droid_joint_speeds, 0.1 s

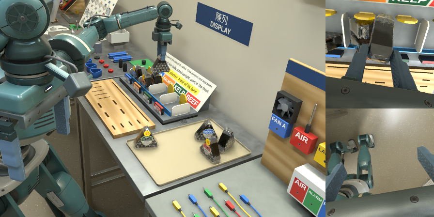R joints 165 58 -125 99 -49 116 -142, 324 -331 412, 0 0 -100, 0 -100 0, 110. L joints 84 104 -67 81 89 -107 13, 248 666 199, 0 0 -100, 59 -81 -1, 35. Torso joints 382. Base. Camera 591 -670 725, -20 84 -50, 96 27 7

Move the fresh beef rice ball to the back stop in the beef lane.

[0.00, 0.00, 0.00, 0.00, 0.00, 0.00, 0.00, 0.00, -0.04, -0.08, -0.01, 0.26, 0.13, 0.11, 1.55, 0.71, 0.000, 0.000, 0.000, 0.00]
